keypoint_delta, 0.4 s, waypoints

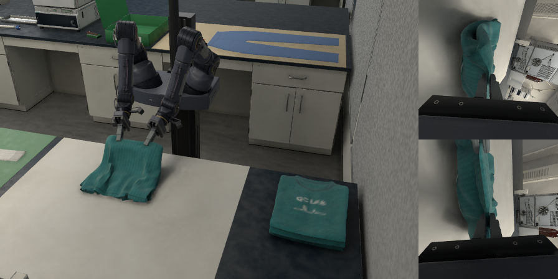R -401 1008 1606, -2 49 -87, -13 -87 -48, 7. L -271 1008 1571, -42 49 -76, -14 -87 -48, 5. Base. Camera 1128, 0 53 85, 100 0 0

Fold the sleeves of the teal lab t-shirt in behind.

R510536540500495498501503502 L510537540501503502500494497 B500500500
